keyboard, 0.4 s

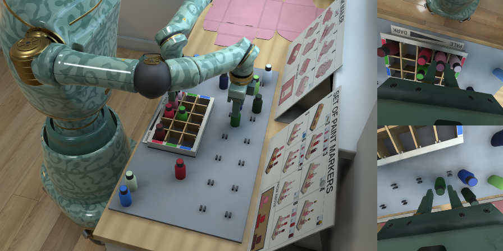R 141 901 901, 0 100 1, 28 -1 96, 36. L -56 891 955, -1 100 0, 28 0 96, 20. Base. Camera 983, -1 74 68, 100 1 0

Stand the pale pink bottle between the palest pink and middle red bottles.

R> f6 L> d1 f9 x4
